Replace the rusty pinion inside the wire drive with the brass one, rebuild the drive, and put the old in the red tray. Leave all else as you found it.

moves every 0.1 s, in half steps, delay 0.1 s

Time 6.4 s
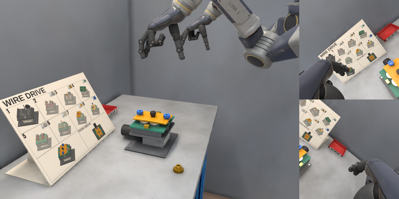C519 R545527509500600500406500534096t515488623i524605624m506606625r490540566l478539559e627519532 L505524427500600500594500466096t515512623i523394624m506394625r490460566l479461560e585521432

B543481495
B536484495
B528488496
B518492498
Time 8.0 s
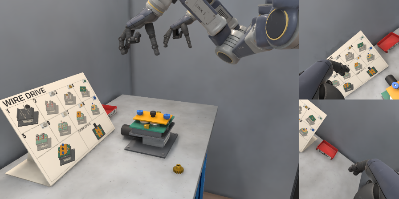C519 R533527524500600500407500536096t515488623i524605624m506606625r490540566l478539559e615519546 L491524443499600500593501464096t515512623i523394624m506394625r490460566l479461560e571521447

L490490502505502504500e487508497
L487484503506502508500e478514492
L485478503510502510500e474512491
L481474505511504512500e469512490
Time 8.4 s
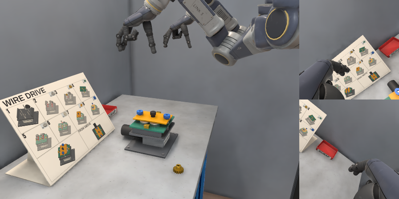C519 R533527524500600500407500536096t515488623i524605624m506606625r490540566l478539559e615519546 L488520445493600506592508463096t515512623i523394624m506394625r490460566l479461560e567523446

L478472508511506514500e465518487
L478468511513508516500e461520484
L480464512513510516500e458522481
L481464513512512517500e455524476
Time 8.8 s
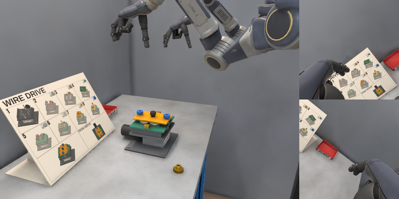C519 R533527524500600500407500536096t515488623i524605624m506606625r490540566l478539559e615519546 L483514448484598514589521459096t515512623i523394624m506394625r490460566l479461560e559528442

L484464513512514517500e453526472
L489468517512516517500e453528466
L493470518510520516500e449532461
L498476519509522515500e449534455
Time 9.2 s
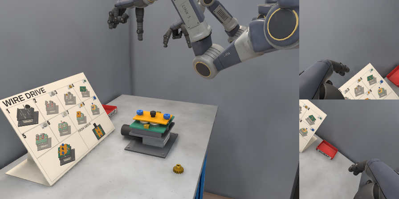C519 R533527524500600500407500536096t515488623i524605624m506606625r490540566l478539559e615519546 L480506453474593524579535450096t515512623i523394624m506394625r490460566l479461560e548534435

L503486518506526512500e448534450
L509496515501528511500e447534441
L511508509497528510500e448536431
L511522499494528508500e448538421
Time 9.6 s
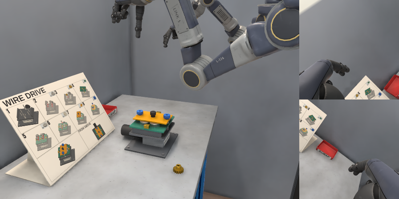C519 R533527524500600500407500536096t515488623i524605624m506606625r490540566l478539559e615519546 L481505457471591530564542435096t515512623i523394624m506394625r490460566l479461560e537541422

L505536484488526506500e453536415
L497548469483522505500e457532408
L490554456482516503500e465530404
L484558443480512502500e473526403
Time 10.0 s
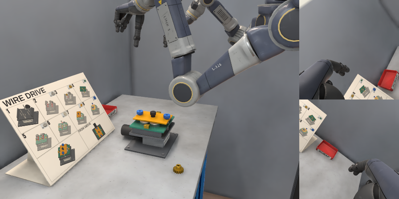C519 R533527524500600500407500536096t515488623i524605624m506606625r490540566l478539559e615519546 L480516451472593523551535421096t515512623i523394624m506394625r490460566l479461560e527548403

L485560436479510501500e483522404
L486564432480508499500e490522404
L490568430480508496500e499520406
L497570431481508492500e508518411
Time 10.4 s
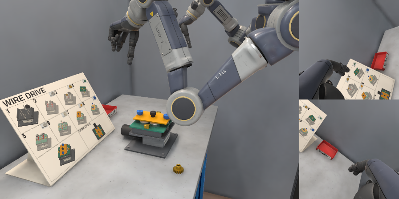C519 R533527524500600500407500536096t515488623i524605624m506606625r490540566l478539559e615519546 L477530437473596510545521413096t515512623i523394624m506394625r490460566l479461560e525553381

L504572431485508490500e517518416
R501500498 L512572432486508489500e523518418
L518568437489508486500e528514425
L524566442491508482500e532512433
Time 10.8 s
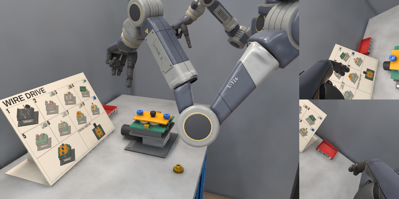C519 R533527524500600500407500536096t515488623i524605624m506606625r490540566l478539559e615519546 L480548420484599500540506409096t515512623i523394624m506394625r490460566l479461560e530557363

L529562446494506482500e535514438
L532556448495506483500e537512445
L531550453500506484500e539512452
L528544456501504486500e539510459
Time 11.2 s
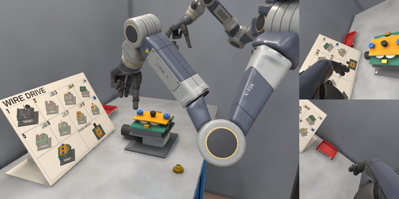C519 R533527524500600500407500536096t515488623i524605624m506606625r490540566l478539559e615519546 L486560411494600498537500407096t515512623i523394624m506394625r490460566l479461560e539560351

L526538459502500488500e536508465
L520530460501500493500e535506469
L513524462501498496500e531504474
L509518464e528504479
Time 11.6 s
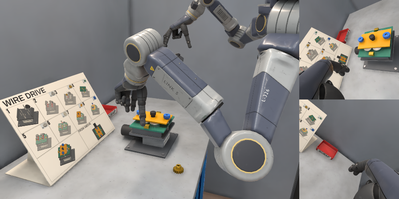C519 R533527524500600500407500536096t515488623i524605624m506606625r490540566l478539559e615519546 L490567402501600499537499407096t515512623i523394624m506394625r490460566l479461560e547562344

L507516467501496498500e524504483
L504512470500496500500e521504486
L503508474500496503500e519502490
L504506480e515502491
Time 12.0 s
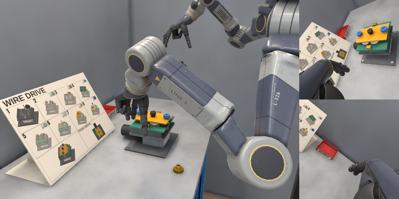C519 R533527524500600500407500536096t515488623i524605624m506606625r490540566l478539559e615519546 L491570395500600500540500408096t515512623i523394624m506394625r490460566l479461560e553563341

L503504484500498500500e509500495
L502502488e505500497
Le501500498
hold
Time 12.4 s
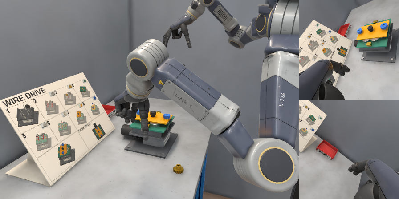C519 R533527524500600500407500536096t515488623i524605624m506606625r490540566l478539559e615519546 L491571393500600500541500409096t515512623i523394624m506394625r490460566l479461560e554564340

hold
hold
hold
L504498498
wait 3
R503516497500492500500t500508501i500489501m500492500 L509502518499518502500t500492501i500511501m500508500
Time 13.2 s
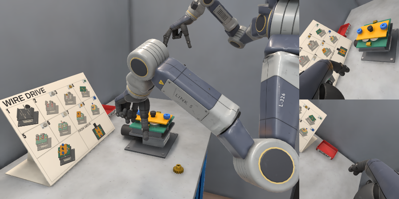C519 R533527524500600500407500536096t515488623i524605624m506606625r490540566l478539559e615519546 L491571393500600500541500409096t515512623i523394624m506394625r490460566l479461560e554564340

R505536497500484500500t500512501i500485501m500488500 L518504538496542505500t500488501i500515501m500512500
R505554497500476500500t500513501i500487500m500488500 L527506558495562506500t500487501i501513500m500512500
R505568497500470500500t500512500i500489500m500488500 L533508573494578508500t500488500i501511500m500512500
R508576496500468500500t500513500i500488500m500488500e539560475 L535508580492586506500t500487500i500512500m500512500e426464512
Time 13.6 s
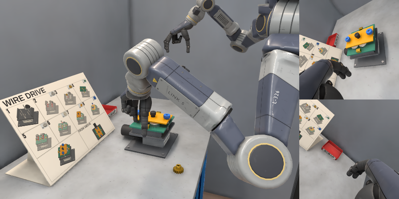C519 R533536523500600500403501522075t515501624i524590625m506593625r490540566l478539559e620530542 L495572403496600497506498400075t515499624i524410625m506407625r490460566l479461560e546560341

R508576494500466500500t500512500i500488500m500488500e538554472 L537508582492588506500t500488500i500512500m500512500e420458522
R508576494499464502500t500512500i500488500m500488500e534552468 L538508580494586508500t500488500i500512500m500512500
R507578495499466502500t500510500i500489500m500488500e531550468 L536508579494586508500t500490500i500511500m500512500
R507578495502466501500t500509500i500495500m500489500e524542471 L536508579492588506500t500491500i500505500m500511500
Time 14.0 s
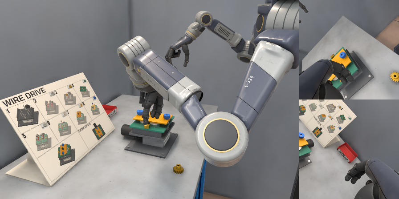C519 R534554522500600499400500496044t515516624i524574626m506577625r490540566l478539559e628541536 L503574421488599496442490419044t515484624i524426625m506423625r490460566l479461560e528551349

R507576495502466501500t500504500i500496500m500495500 L536508579492588506500t500496500i500504500m500505500
R508574494500466500500t500503500m500497500 L536508579494586508500t500497500m500503500e438448589
R508570494500468500500t500500499i500499500 L538508577494586508500t500500499i500501500e443436593
R505558494500474500500t500507499i500496499m500495499r500500499l501500499 L536508576494586508500t500493499i499504499m500505499r500500499l500500499e454430604
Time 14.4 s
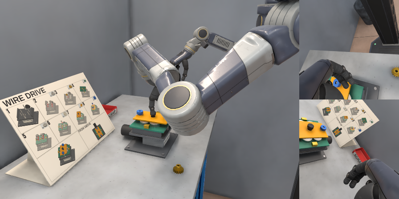C519 R535571521500600500404500470031t515523624i524568626m506569625r490540566l478539559e632548530 L510576439481598500405482473031t515477624i524432625m506431625r490460566l479461560e514539369

R504542495502480501500t500502500i500500499m500499500r500501500l501500500 L533508573495582506500t500497500i500501500m500501500l501500500e468432608
R505520497t500506499i500497499m500497499r500500499 L527508558496566505500t500494499i500503499m500503499l500500499e485450591
R504504498500498500500t500499501i500502501m500502501r500500501l500500501 L520506539497546503500t500501500i500498500m500498500l500500501
L510502516499524502500
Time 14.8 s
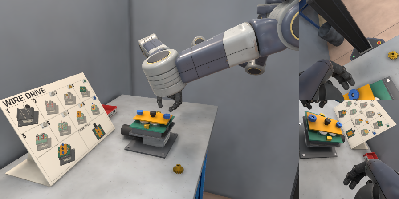C519 R536579521500600500409500459024t515527624i524566624m506566625r490540566l479539559e632550528 L517578454479598507407478528023t515472624i524434625m506434625r490460566l479461559e510528388

Lt500503501
L500500497
hold
hold
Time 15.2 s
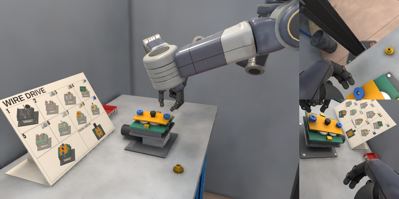C519 R536579521500600500409500459028t515525625i524568626m506569626r490540567l479539560e632550528 L517578456479597508409478535028t515475624i523432625m506432625r490460566l478461560e510528390

hold
hold
hold
R501498496
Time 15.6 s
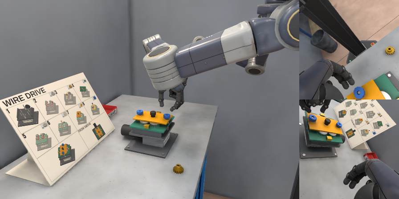C519 R536579521500600500409500460028t515525625i524568626m506569626r490540567l479539560e632550528 L517578456479597508409478534028t515475624i523432625m506431625r490460566l478461560e510528390

hold
R503498497
hold
L501510496
L501530496
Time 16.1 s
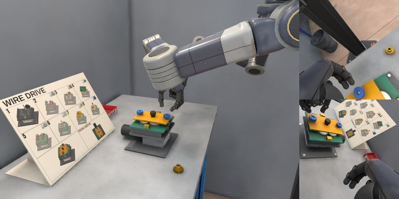C519 R536579521500600500409500459028t515525625i524568626m506569626r490540567l479539560e632550528 L517579456479597508409478534028t515475624i523432625m506431625r490460566l478461560e510528390

L501540496
L500536497
L500524497l500500499
hold
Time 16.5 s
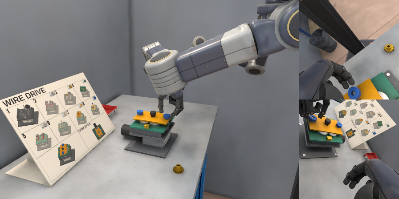C519 R536579521500600500409500459028t515525625i524568626m506569626r490540567l479539560e632550528 L517587456479598508409478534028t515475624i523432625m506431625r490460566l478461560e512532390

L503500497
Lr500500501
hold
hold
